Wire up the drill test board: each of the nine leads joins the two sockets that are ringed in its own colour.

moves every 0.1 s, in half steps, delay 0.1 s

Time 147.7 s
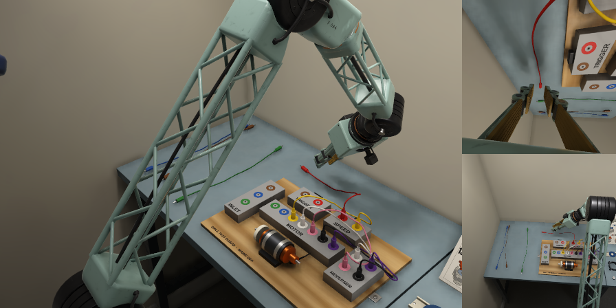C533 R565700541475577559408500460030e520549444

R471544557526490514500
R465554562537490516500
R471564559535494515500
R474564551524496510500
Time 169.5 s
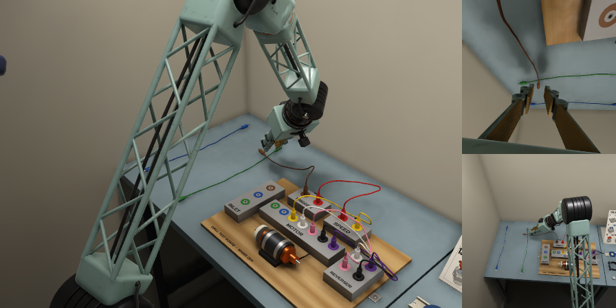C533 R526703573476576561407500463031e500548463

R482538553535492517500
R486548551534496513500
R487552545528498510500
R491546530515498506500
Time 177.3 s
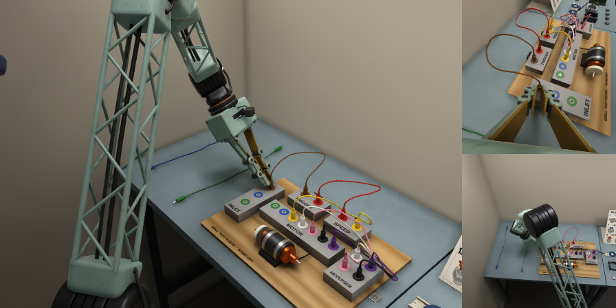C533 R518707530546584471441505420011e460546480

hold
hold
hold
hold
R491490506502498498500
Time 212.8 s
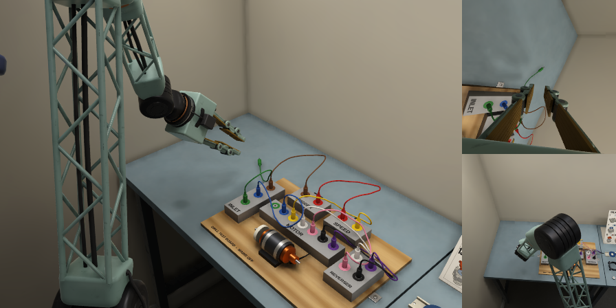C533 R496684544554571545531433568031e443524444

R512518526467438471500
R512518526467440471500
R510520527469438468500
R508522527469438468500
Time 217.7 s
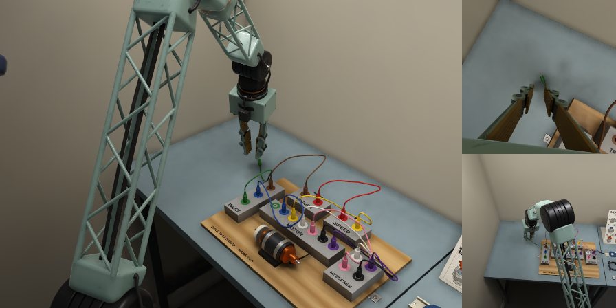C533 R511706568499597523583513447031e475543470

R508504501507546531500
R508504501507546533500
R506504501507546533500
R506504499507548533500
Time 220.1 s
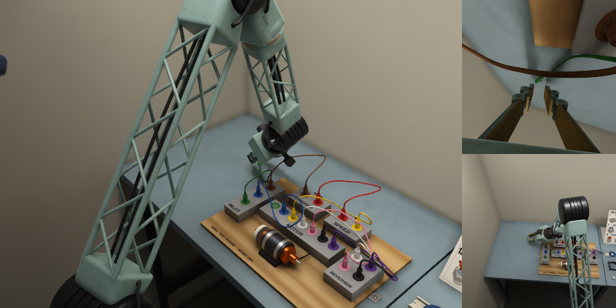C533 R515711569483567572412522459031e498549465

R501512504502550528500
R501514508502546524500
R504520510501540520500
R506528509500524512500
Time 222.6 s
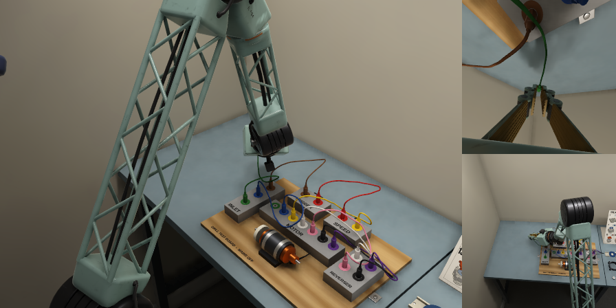C533 R514699561490560579400494493011e492541457

R494458450491474520500
R497462454486472514500
R500462460483470511500
R498462462481470505500
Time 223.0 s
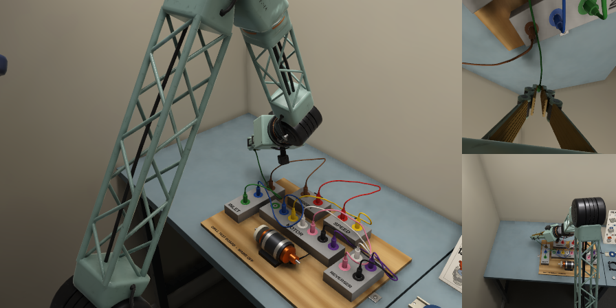C533 R512690551470563572405481476011e495536446

R500464464478470499500
R498464464473470494500
R501464465468472487500
R499466466465472481500
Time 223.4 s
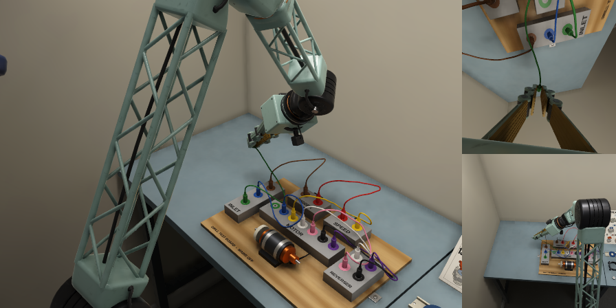C533 R512682543458574553411477461011e493533441

R499466466461474474500
R499468466461474470500
R497470466458476464500
R496474464457480458500
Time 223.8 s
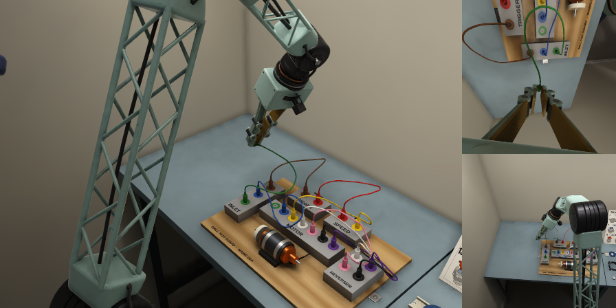C533 R511675536466591524415482450011e483529440

R494478462458482454500
R495480458458482450500
R497486456459482446500
R497494452461482443500
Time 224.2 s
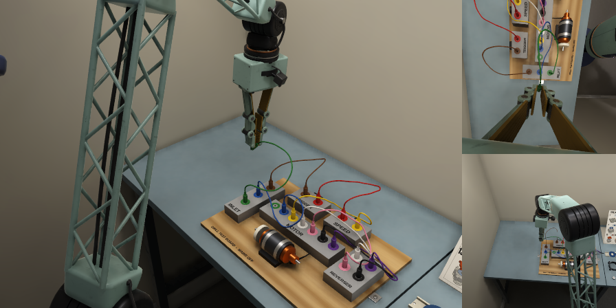C533 R510670527496600494418493443011e469526441

R500502445462482439500
R507514438462482439500
R528546443464486449500
R547580452464492465500
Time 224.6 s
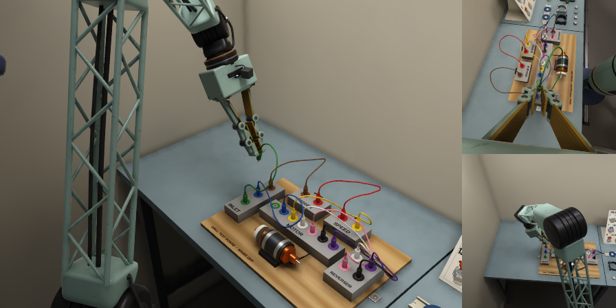C533 R511672515537589472427510433011e455526446

R550606472469500483500
R537610488475504496500
R520592499484502501500
R508566501490500504500
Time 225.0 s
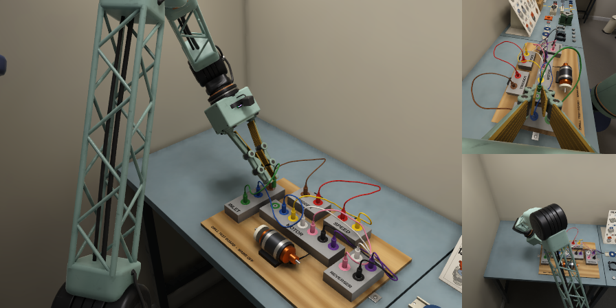C533 R520692510546577455427503431011e459538468

R500532500
R500512502500498502500
R500500500
hold
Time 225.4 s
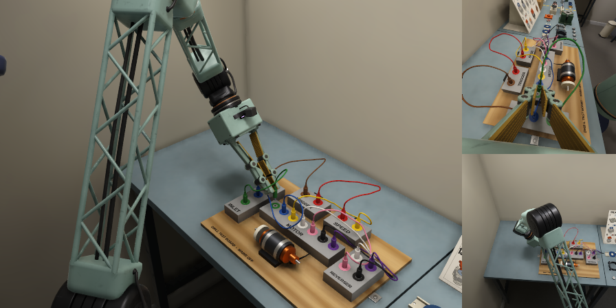C533 R520698510545576453428500431011e462544477

hold
hold
R500514500
R500528500
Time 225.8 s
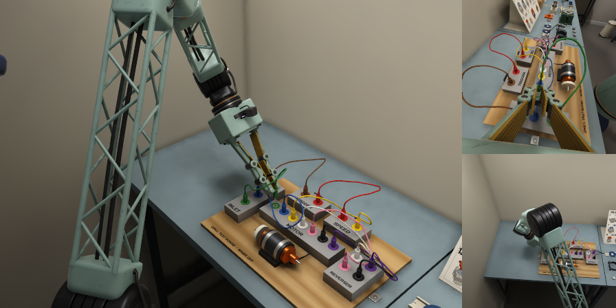C533 R520699510545576453428500431011e462544476

R502534500
R500526500
R500514500
hold
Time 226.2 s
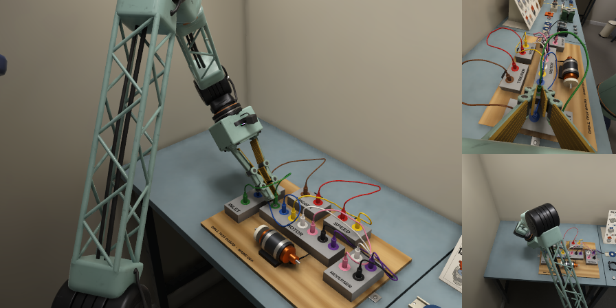C533 R520704510545575452428500431011e463547480

hold
R500512500
R500522500
R500526500
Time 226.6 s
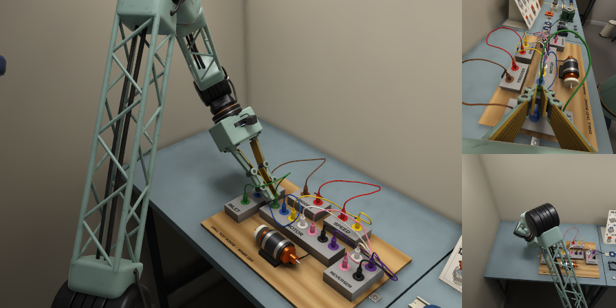C533 R520705510545575453428500431011e463547481

R500526500
R500526500
hold
hold
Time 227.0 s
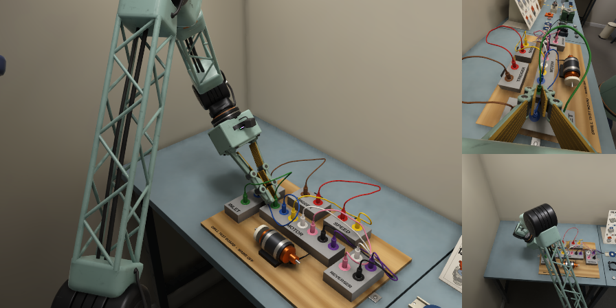C533 R520707510547574452428500431011e463549483

R502506500
R502496498
R502494498
hold
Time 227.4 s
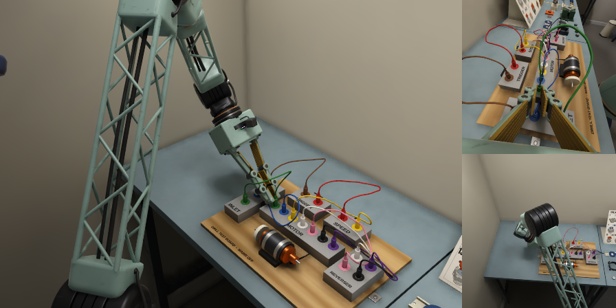C533 R520707510545576453428500431011e463548482

R500496500
hold
hold
hold
R500500500500500500500
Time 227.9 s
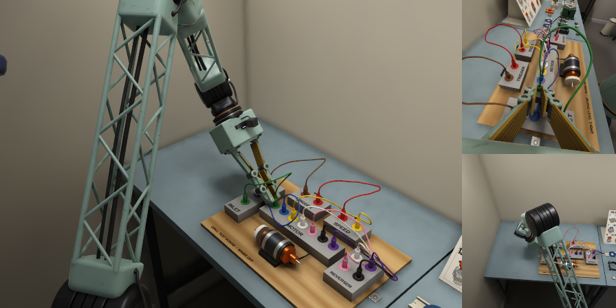C533 R520707510545576453428500431011e464548481

hold
hold
hold
R500500500500500500519
hold
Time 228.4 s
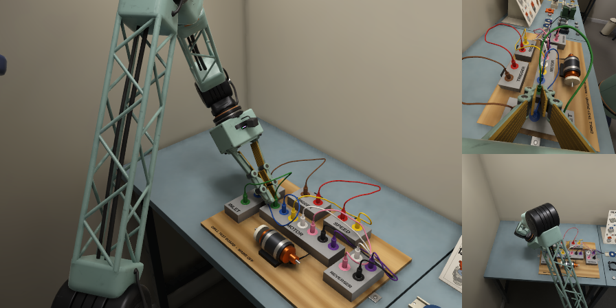C533 R520707510544577453428500431011e464548481

hold
hold
hold
hold
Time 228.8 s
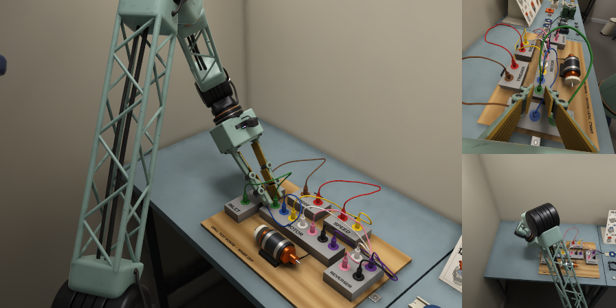C533 R520707510544577454428500431031e464547481

R496496503500500498500
R488478512
R474456526
R462432540
R455414548
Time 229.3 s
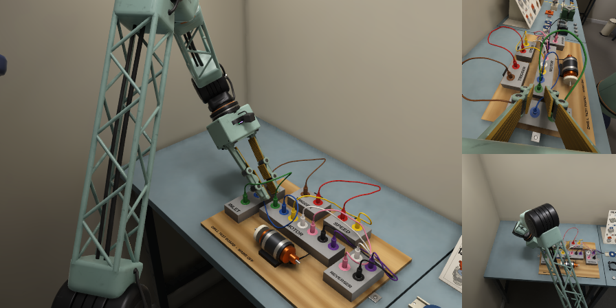C533 R518702513545576454428501431031e461546480

R450402552
R450396552
R450392552
R453392550
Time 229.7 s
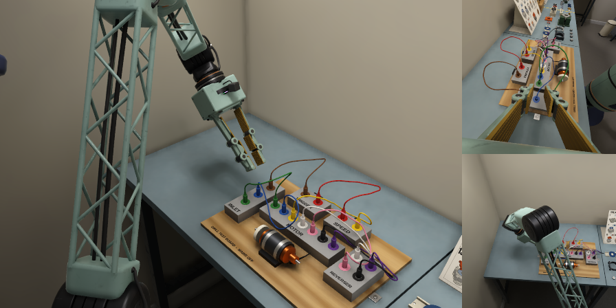C533 R507682524545577454428501431031e453541474

R455400548
R463416538
R474438528
R484458517
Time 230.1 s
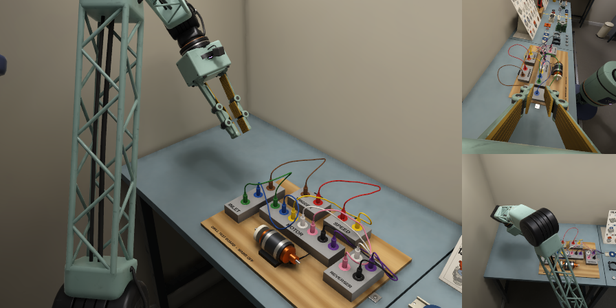C533 R498662533545577454428501431031e448538470

R493482507
hold
R500500500
R500500500498500498500
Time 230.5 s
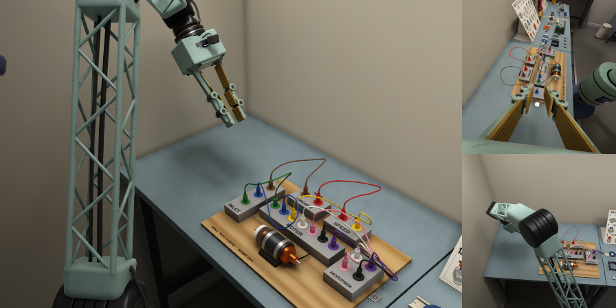C533 R496656535545577454428501431031e446537470

hold
hold
hold
hold
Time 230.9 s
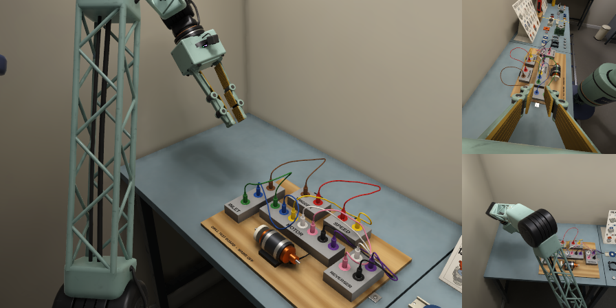C533 R496656535545576453428500431031e446538471

hold
hold
hold
hold
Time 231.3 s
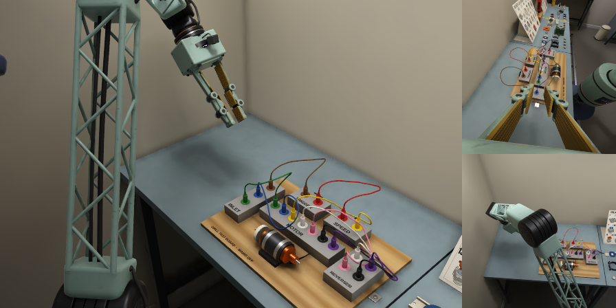C533 R496656535545576453428500431031e446538471

hold
hold
hold
hold
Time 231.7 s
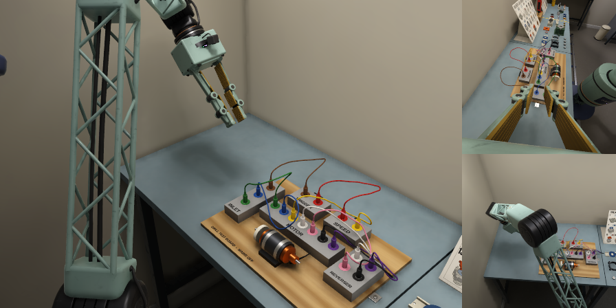C533 R496656535545576453428500431031e446538471

done
